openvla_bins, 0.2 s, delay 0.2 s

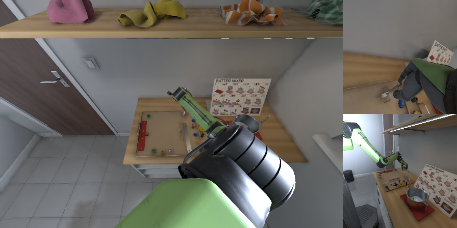R 104 -62 849, 0 61 80, 64 -61 47, 14, tips 15 26 124, 15 67 125, 6 43 75, -10 40 66. Base. Head -41 53. Camera 776, 0 -61 -80

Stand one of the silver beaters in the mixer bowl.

128 128 128 128 128 128 14 128 129 128 128 127 128 128 128 128 128 128 128 128 128 128 128 128
